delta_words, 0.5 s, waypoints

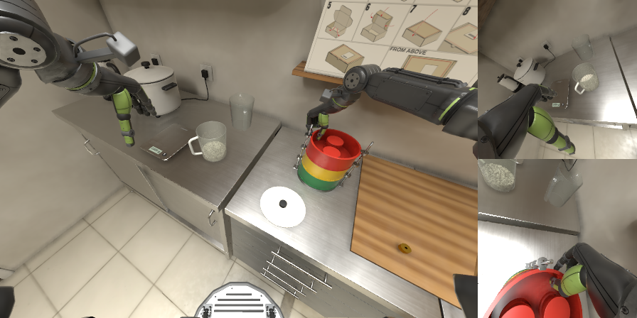R 285 382 488, 12 96 -24, -44 27 86, 5, tips 15 34 124, 16 62 125, 7 44 64, -10 42 57, -22 41 52. L -225 223 323, 0 100 0, 0 0 -100, 96, tips 15 12 123, 21 -106 124, 4 -106 125, -13 -107 122, -28 -104 102. Base. Head 0 46. Camera 540, 0 72 69, 100 0 0

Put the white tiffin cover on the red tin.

R up 29 open 10t500493501i499506500m500499508r500498508l501498506 L right 0 tipaway 0 B500500500
